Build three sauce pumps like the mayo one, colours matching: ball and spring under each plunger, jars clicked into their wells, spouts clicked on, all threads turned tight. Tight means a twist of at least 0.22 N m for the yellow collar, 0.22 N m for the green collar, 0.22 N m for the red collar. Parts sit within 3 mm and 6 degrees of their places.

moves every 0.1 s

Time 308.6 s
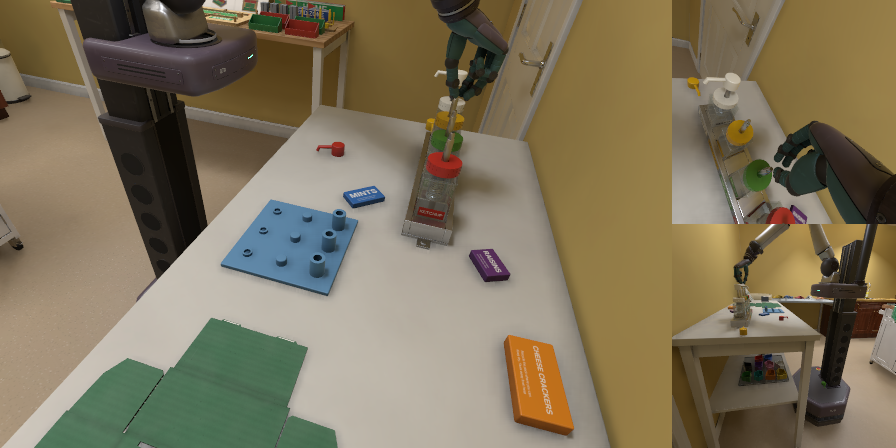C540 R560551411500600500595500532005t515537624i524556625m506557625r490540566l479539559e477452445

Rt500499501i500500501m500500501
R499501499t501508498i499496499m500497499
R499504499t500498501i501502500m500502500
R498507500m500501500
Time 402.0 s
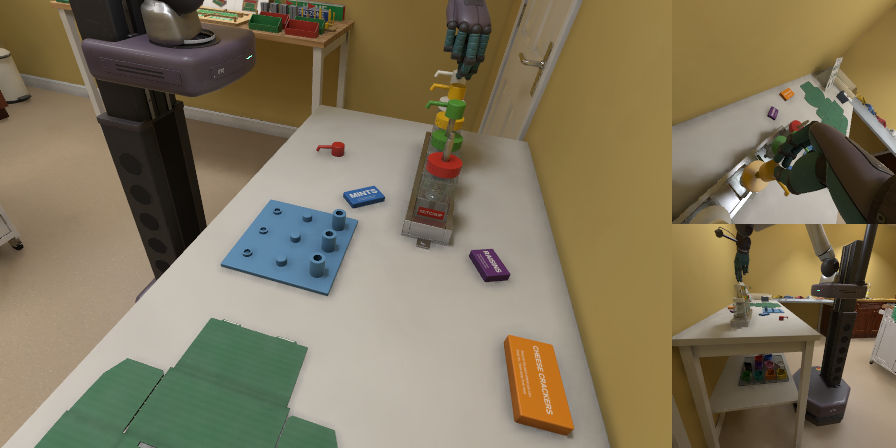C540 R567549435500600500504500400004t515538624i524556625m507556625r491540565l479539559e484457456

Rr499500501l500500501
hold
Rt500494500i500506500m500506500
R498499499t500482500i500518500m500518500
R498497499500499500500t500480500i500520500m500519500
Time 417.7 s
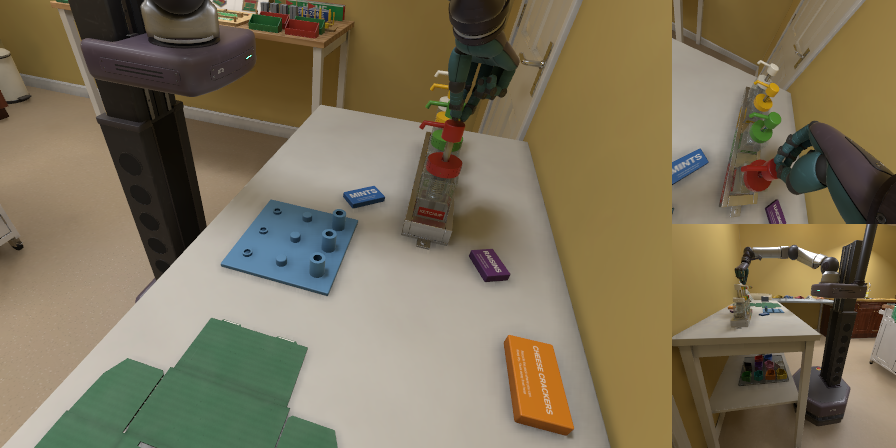C540 R554551387500600500565500576000t516545621i523553624m506552623r490540564l479539557e452491378

R498509500t499492503i500504501m500504502r500500502l500500502
R498510500t499490504i500504502m500506503r500500502l500500502
R497514500499500500500i500506502r500500502
R497517499r500500502l500500502
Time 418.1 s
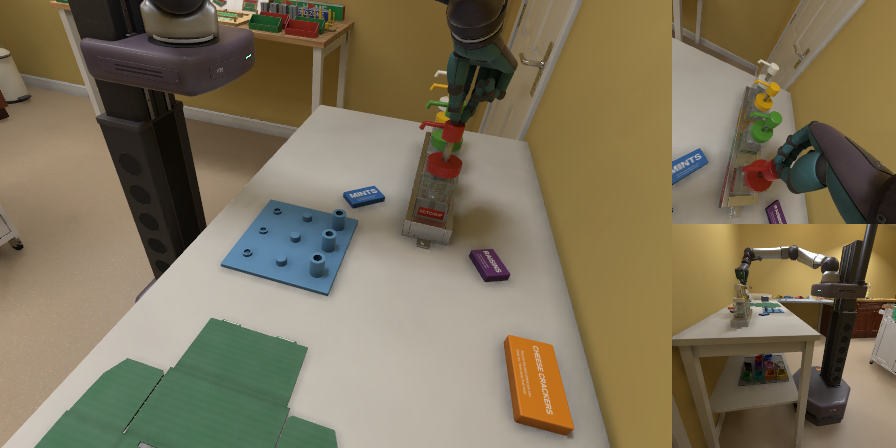C540 R553552387501600500565499576000t515543622i523552624m506554624r490540564l479539558e452491378

R497520499t500491503i501507503m501503502e498510496
R497520498t500490503m501504502e498512495
Rt500488504i502508503e499511496
Rt501487504i502510503
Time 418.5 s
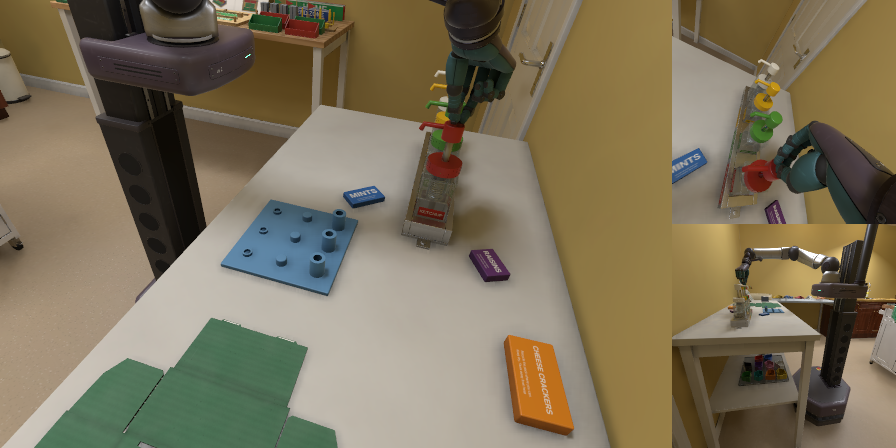C540 R553552387502600500565499576000t515543622i523552624m506555624r490540566l478539560e451492377

Rt501486504m501505503
Rt501484504i502511503
Rt501483504i502512503m501505503
R498517499t501481504m500506503
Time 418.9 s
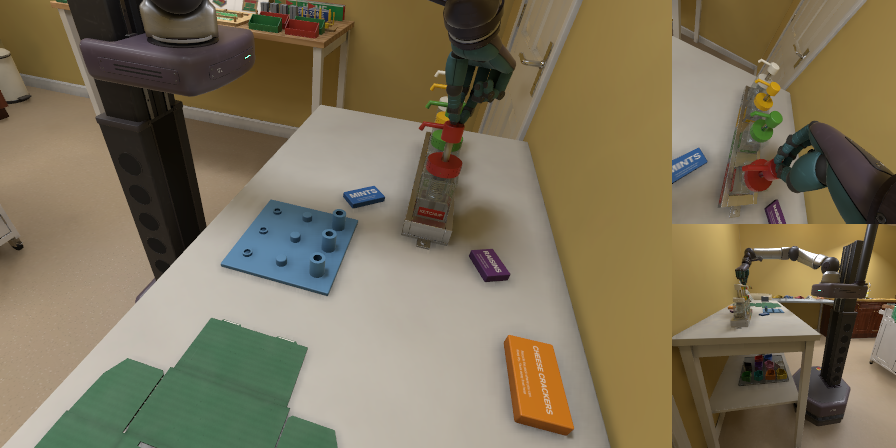C540 R553552387502600500565499576000t515544622i523553624m507555624r490540566l478539560e451492377

R499512499t501480505i503513504
R500505500t501479505i503514504m500507504
R500499500t501479505i503513504
R500494501i502508502
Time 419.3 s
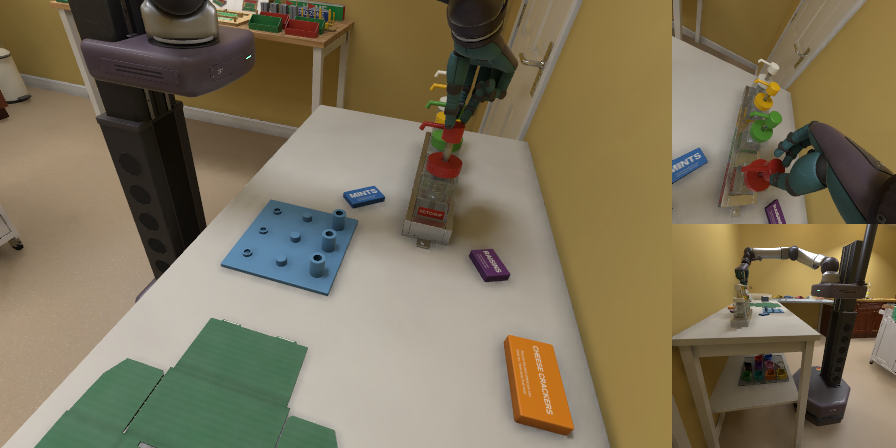C540 R554552387501600500565500576023t516524627i526566628m506558626r490540566l478539560e452492377

R499488500t500499500i499494499
R499487501t499511498i498491498
Rt499514497i498492498m500498499
Rm500496498
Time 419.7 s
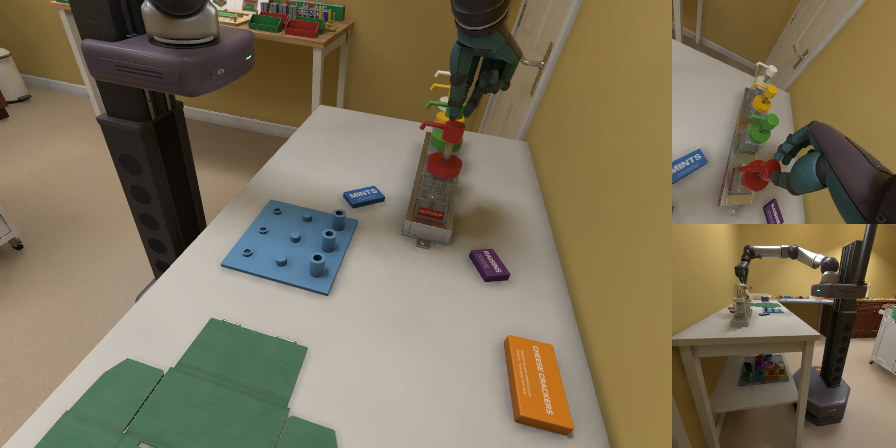C540 R554549386500600500565500576013t515531626i524558626m506561628r490540566l478539560e452490378

hold
R499499501m500497498
Rt500501500
Rt500495500i500506500m500505500
R499499501t500483500i500518500m500518500
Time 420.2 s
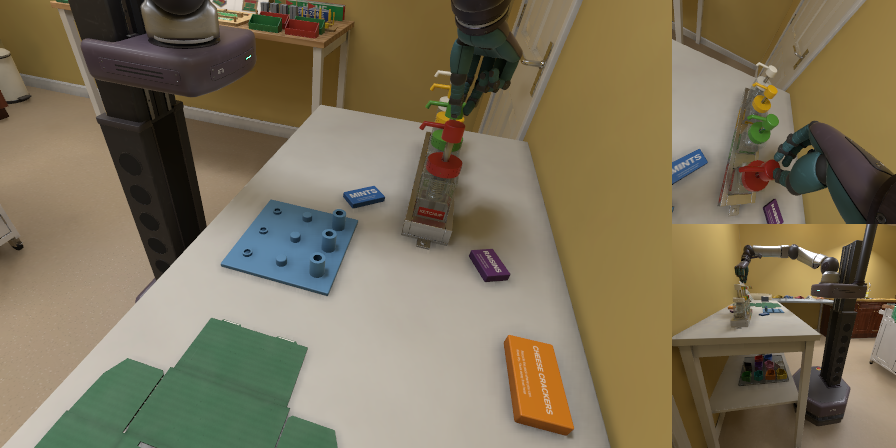C540 R554549386500600500565500576007t515536625i524558626m506558625r490540566l478539560e452490378

R499497501t500481500i500519500m500520500
R499490501m500514500
R498481502
R492470505
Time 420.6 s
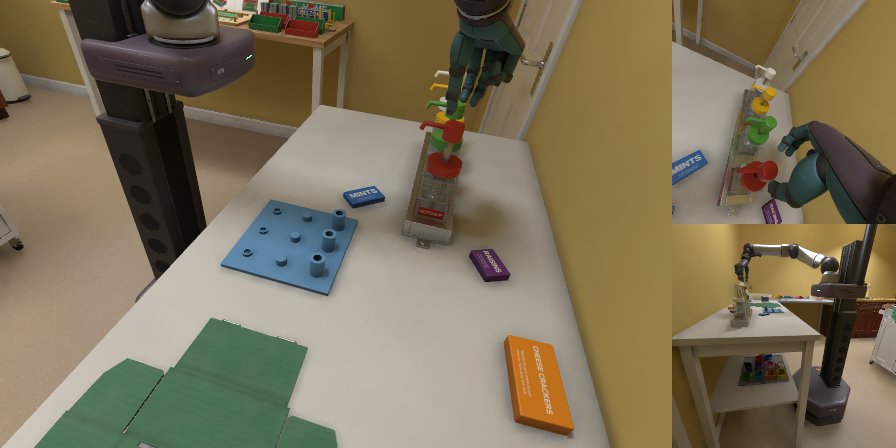C540 R553545387500600500565500576045t515517625i524577626m507577625r490540566l478539560e451489379

R484461510
R474459516
R468463519e468475506
R469471519
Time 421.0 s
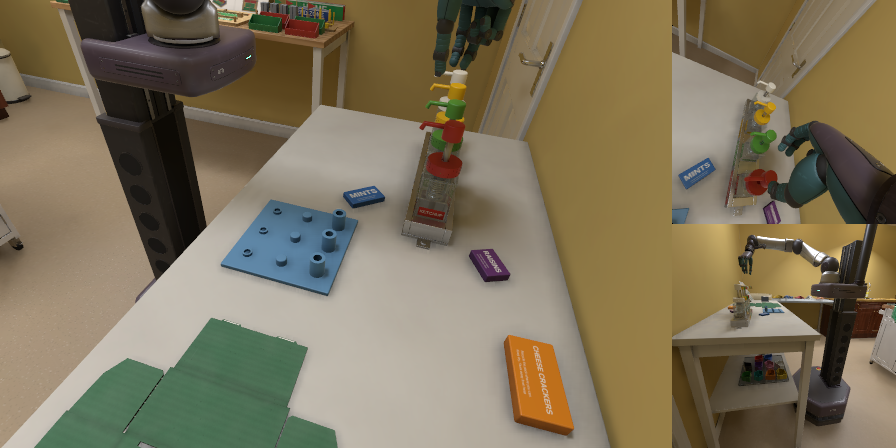C540 R546533391500600499565500576045t515517625i524577626m507577625r490540566l478539560e444481381

R475479515
R484488510
hold
hold
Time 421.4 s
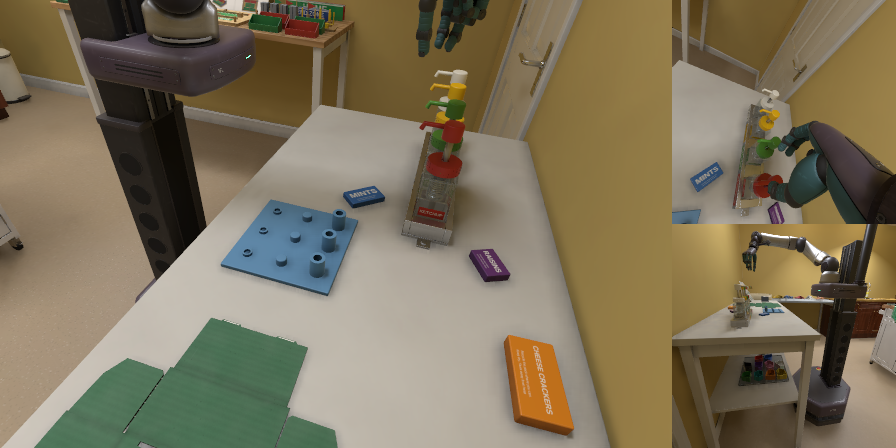C540 R541529393500600499565500576045t515517625i524577626m507577625r490540566l478539560e438477382

hold
hold
hold
hold
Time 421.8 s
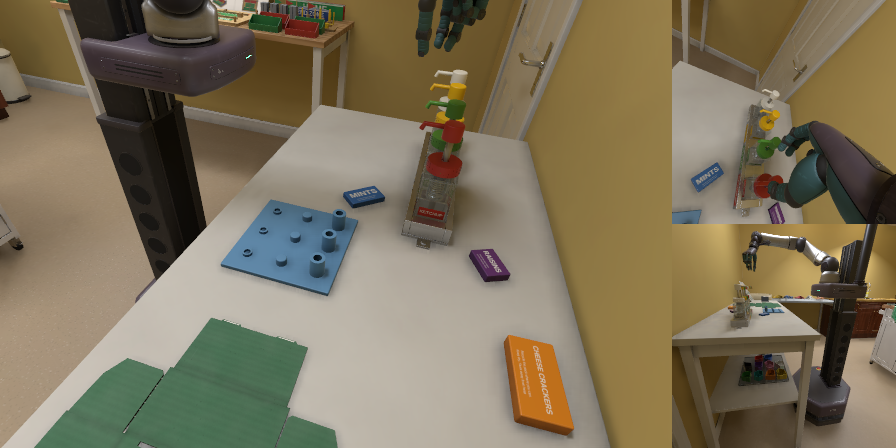C540 R540529394500600500565500576045t515517625i524577626m507577625r490540566l478539560e438476382

hold
hold
